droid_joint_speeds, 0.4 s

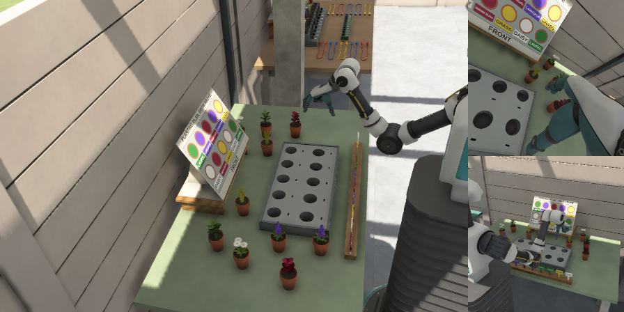R joints 42 4 104 4 -109 1, 556 -250 226, 0 0 -100, 100 0 0, 96, tips 15 -12 123, 24 105 124, 6 106 125, -10 40 66, -22 39 60. Torso joints 419. Base. Camera 119 1182 1161, 41 -68 -61, -89 -45 -9

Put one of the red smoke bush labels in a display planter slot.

[0.00, 0.01, 0.00, 0.02, 0.00, 0.01, 0.00, 0.000, 0.000, 0.000, 0.000, 0.000, 0.000, 0.000, 0.000, 0.000, 0.000, 0.000, 0.000, 0.000, 0.000, 0.000, 0.000, -0.087, 0.232, -0.161]
